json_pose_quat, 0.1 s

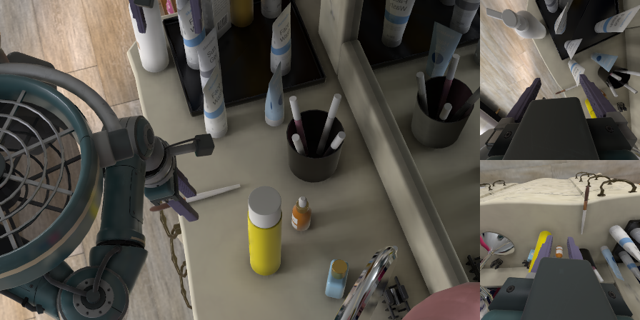R 343 -161 152, 28 -2 -96, 17 99 3, 30. L 387 109 255, 2 -3 -100, 94 -33 2, 80. Camera 303 -716 1258, 11 48 -87, 96 -28 -3
{"right": {"position": [0.343, -0.161, 0.152], "rotation": [0.141, 0.084, 0.986, 0.001], "gripper": 0.030}, "left": {"position": [0.387, 0.109, 0.255], "rotation": [0.017, 0.816, 0.578, -0.002], "gripper": 0.080}}

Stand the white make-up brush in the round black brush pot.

{"right": {"position": [0.329, -0.125, 0.114], "rotation": [0.180, 0.048, 0.983, 0.001]}}
